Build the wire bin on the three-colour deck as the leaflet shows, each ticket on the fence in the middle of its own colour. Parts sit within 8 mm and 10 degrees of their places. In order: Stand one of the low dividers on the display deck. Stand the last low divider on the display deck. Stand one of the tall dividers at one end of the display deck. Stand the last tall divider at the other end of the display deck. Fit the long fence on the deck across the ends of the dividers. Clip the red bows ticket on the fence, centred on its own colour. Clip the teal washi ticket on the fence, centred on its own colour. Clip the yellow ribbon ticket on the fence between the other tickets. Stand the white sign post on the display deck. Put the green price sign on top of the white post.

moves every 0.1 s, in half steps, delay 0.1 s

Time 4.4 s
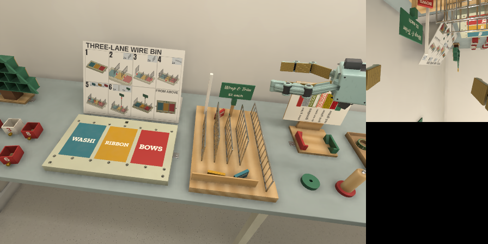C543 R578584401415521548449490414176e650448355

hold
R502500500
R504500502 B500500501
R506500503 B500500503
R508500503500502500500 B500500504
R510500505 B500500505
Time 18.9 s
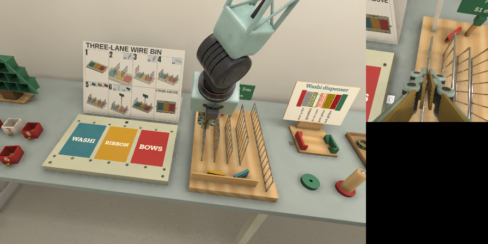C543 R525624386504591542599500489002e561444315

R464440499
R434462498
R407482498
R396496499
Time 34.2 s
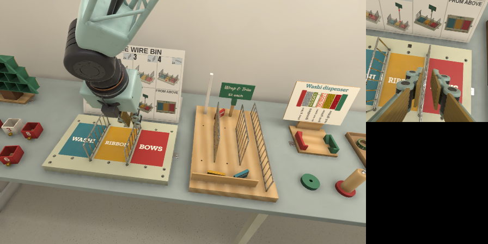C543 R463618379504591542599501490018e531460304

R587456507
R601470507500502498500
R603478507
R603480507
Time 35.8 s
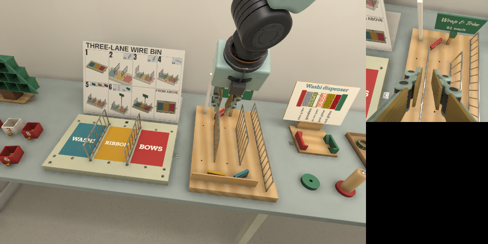C543 R536606385504591542599501489022e579429303

R500518498
hold
hold
hold
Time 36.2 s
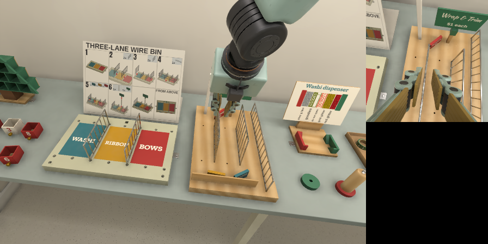C543 R536609385505591542599500489022e576431306

R500510502
R500522500
R500536500
R500538500
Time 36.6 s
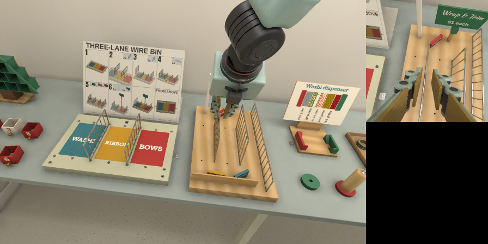C543 R536612385505591542599500489022e575433307

R500534502
R500524500
R500512498
hold
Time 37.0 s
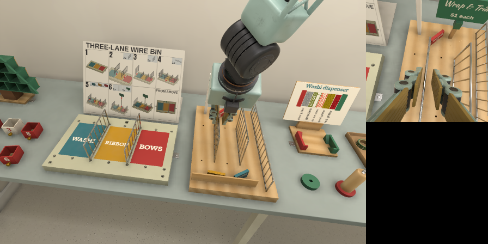C543 R536619385505591542599500489022e570437312

R500500500
R500500500500500500478
hold
R500500500
hold
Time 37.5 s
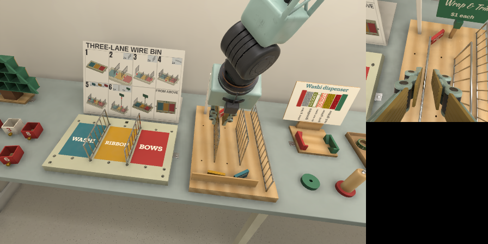C543 R536619385505591542599500489021e570437312

hold
hold
hold
hold
R500488500
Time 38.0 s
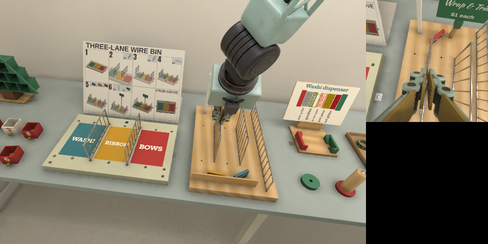C543 R536619385505591542599500489002e570437312

R500472500
R500448500
R496432500
R482430500
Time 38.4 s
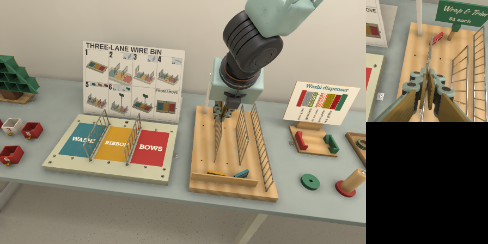C543 R536613385505591542599500489002e574434308

R462436501
R430454504
R408472502
R394484503
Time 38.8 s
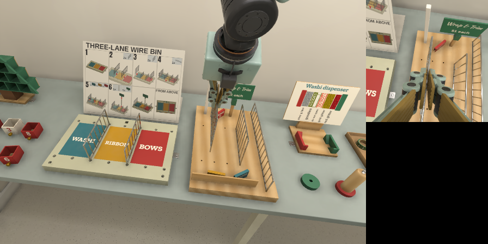C543 R528599385505591541599500489002e577429301

R394484503
R396484503
R396486505
R394484505
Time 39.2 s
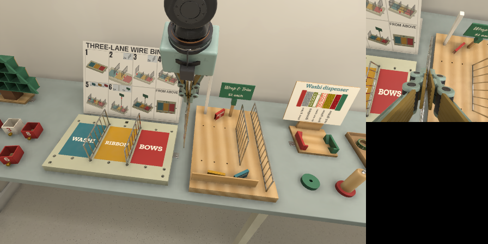C543 R505596385507591541599498488002e565434300

R396484503
R396484503
R396484503
R396486505
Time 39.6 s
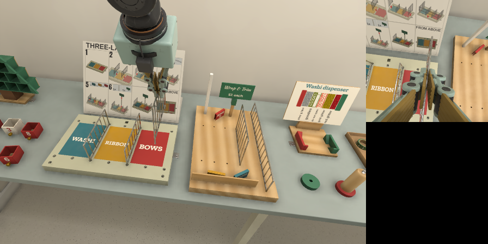C543 R482592385506591541599498488002e553441300

R394484503
R396486505
R396486503
R396484505
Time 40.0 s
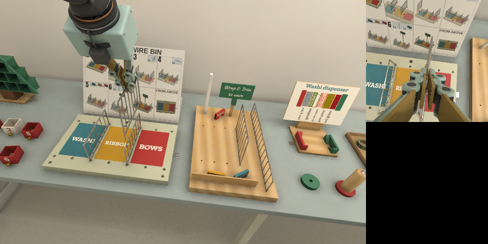C543 R459589385507591541599498488002e541450301

R396484503
R396484503
R396486505
R394486505
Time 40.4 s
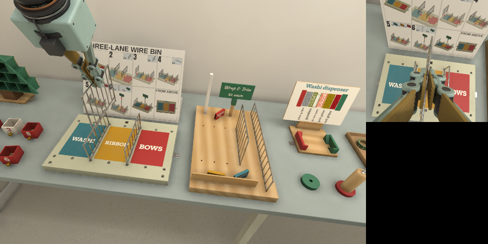C543 R436585386507591541599498488002e528463302

R394488503
R396490505
R400494505
R418510505
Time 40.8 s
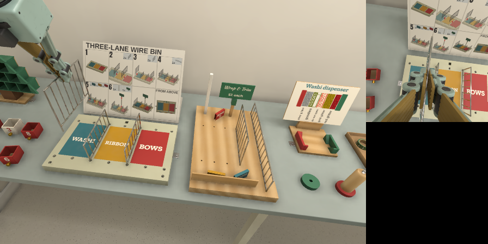C543 R413582386507591540599498488002e513481303

R438530505
R460558505
R478580502
R490590501
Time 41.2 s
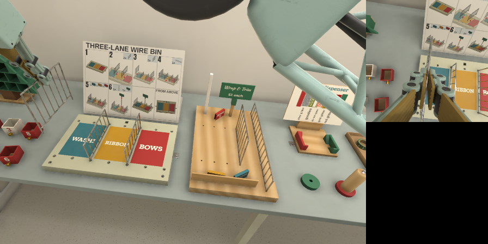C543 R399589386506591541599499488002e502500305

R498584500
R502564502
R502540502
R502516500
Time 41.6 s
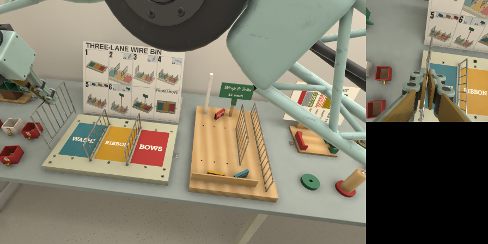C543 R398606386505590543599500489002e500505305

hold
hold
hold
R500512500
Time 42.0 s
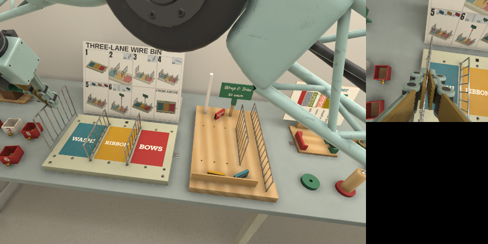C543 R398608386505591542599500489002e500505305

R500526500
R500530502
R500524500
R500520498
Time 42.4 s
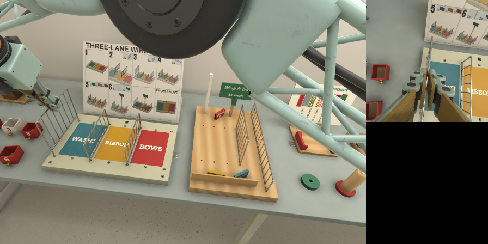C543 R398613386505591542599500489002e499507306

R500522500
R502524502
R500520500
R500510500
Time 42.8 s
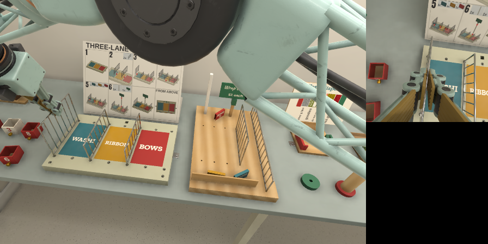C543 R398618386505591542599500489002e498509306

hold
hold
hold
hold
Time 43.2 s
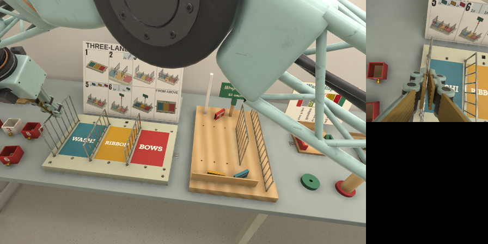C543 R398619386505591542599500489002e498509306

R500502500500500500512
hold
hold
hold
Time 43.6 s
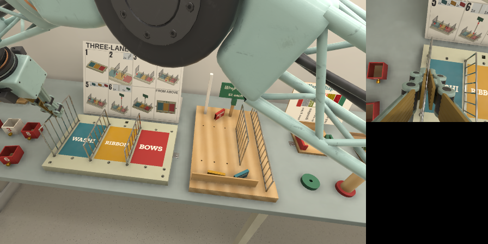C543 R398619386505591542599500489010e498509306

hold
hold
hold
hold
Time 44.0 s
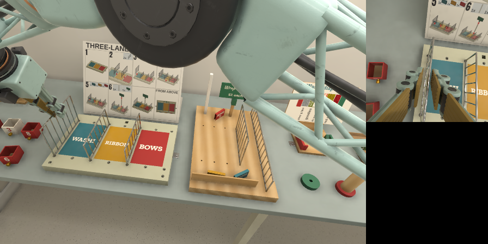C543 R398619386505591542599500489018e498509306

hold
hold
hold
R500486500
R500470500
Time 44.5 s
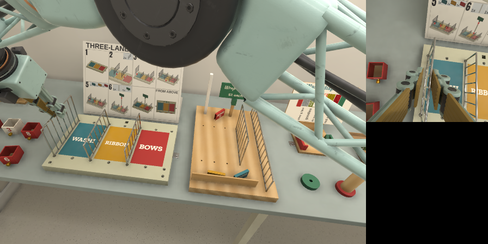C543 R398619386505591542599500489018e498509306

R502442500
R510426499500500500504
R538426499
R568446498
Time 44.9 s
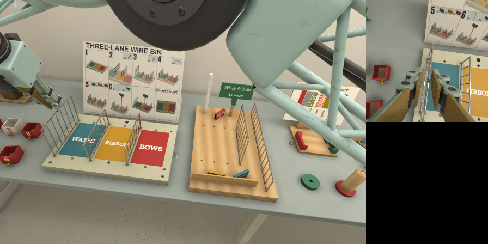C543 R399608386504591542599500489018e501503305

R592472498
R604488495
R608496497
R610496497
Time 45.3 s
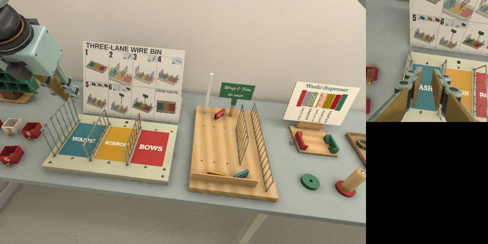C543 R417601386503590543599501490022e514480303

R610496497
R610498497
R608498499
R606498497
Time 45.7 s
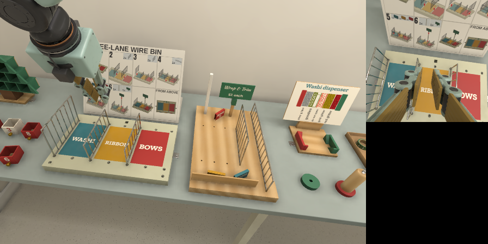C543 R441600385502590543599502490022e528462302

R608496497
R608498499
R610498499
R608498499
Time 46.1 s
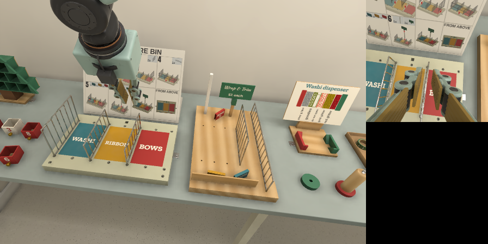C543 R465600384503590543599502490022e542450302

R606498497
R608498499
R608498499
R608498499
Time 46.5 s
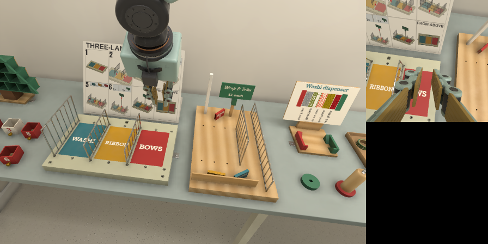C543 R489600384503590543599502490022e556440301

R608498499
R608498499
R608498499
R608498499
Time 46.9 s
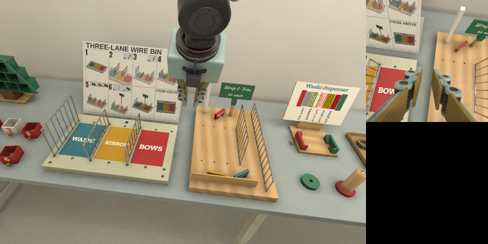C543 R513599383503590542599502490022e569432300

R608498497
R608498497
R606498499
R604500499
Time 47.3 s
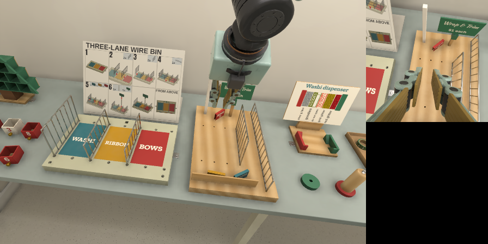C543 R536599383503591542599502490022e583426299

R586504499
R564514499
R540530501
R524544502
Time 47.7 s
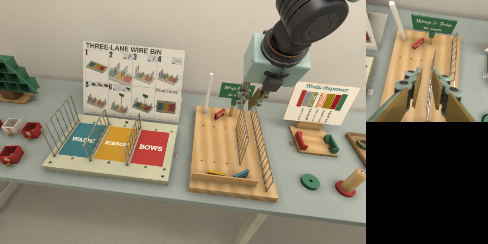C543 R555600382503591542599502490022e593423299

R510544501
R502534500
R500518500500500498500
R500506500
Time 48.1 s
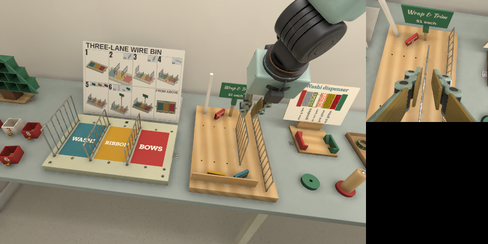C543 R559608382504591542599500489022e589426305

hold
hold
R500510500
R500522500
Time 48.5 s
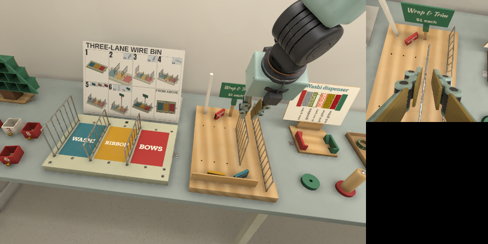C543 R559609383505591542599500489022e588427306

R500534500
R500538500
R500534500
R500526500
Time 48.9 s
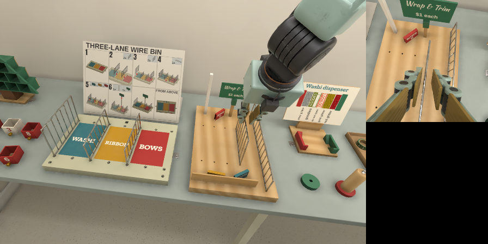C543 R559616383505591542599500489022e584430311

R500512498
hold
hold
R500500500500500500478
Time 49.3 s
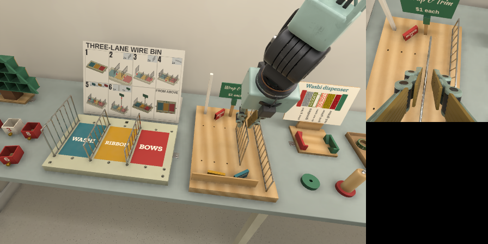C543 R558619382505591542599500489022e582432314

hold
hold
hold
hold
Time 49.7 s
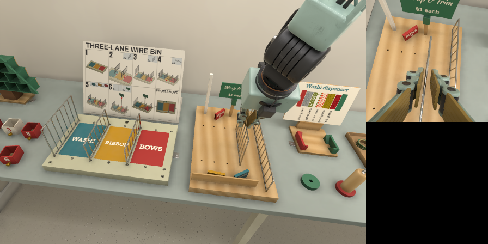C543 R558619382505591542599500489009e582433314

hold
hold
hold
R500486500
R500468500
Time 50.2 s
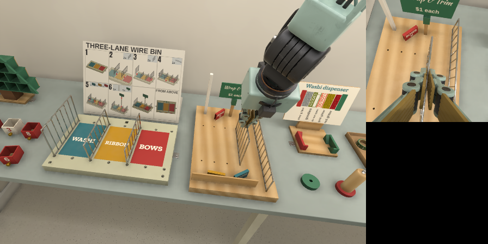C543 R558619382505591542599500489002e582433314

R502446498
R498432500
R480432498
R456442498
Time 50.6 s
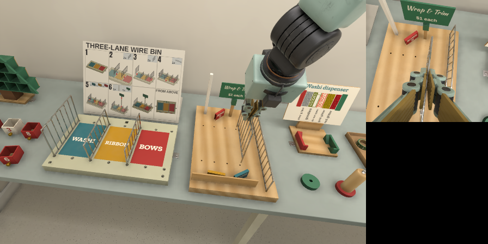C543 R558609382505591542599500489002e588427306

R425466494
R401484492
R389496493
R391496491
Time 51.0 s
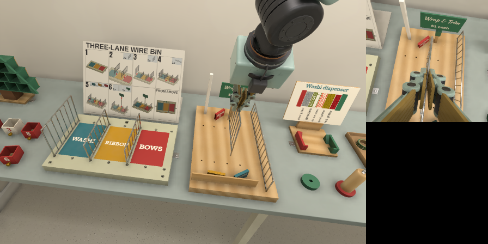C543 R544600381506591541599499489002e585425299

R391496491
R391498491
R391498491
R393498493
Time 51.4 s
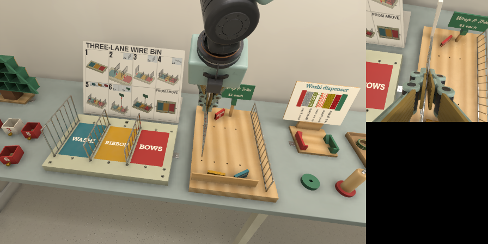C543 R520600378507591541599498488002e571430298

R401500492
R413506493
R435522496
R460538499
